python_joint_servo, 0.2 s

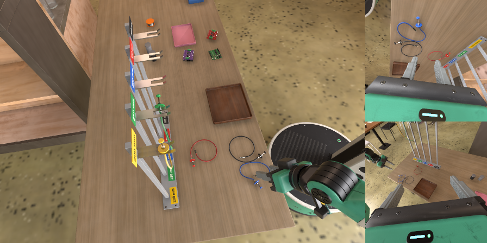R joints 83 31 -34 100 -80 84 -5, 572 -74 518, 21 83 -52, 97 -25 -1, 110. L joints 72 123 -83 141 -92 47 158, 331 469 168, 49 -15 -86, 60 77 21, 40. Torso joints 584. Camera 415 732 829, 30 -39 -87, -87 -49 -8
right.servo_j([1.440, 0.544, -0.599, 1.742, -1.389, 1.466, -0.095])
right.gripper.move(0.110)
left.servo_j([1.264, 2.152, -1.454, 2.466, -1.598, 0.812, 2.763])
left.gripper.move(0.040)
torso.move(0.584)

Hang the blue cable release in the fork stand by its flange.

left.servo_j([1.238, 2.140, -1.557, 2.431, -1.581, 0.733, 2.822])
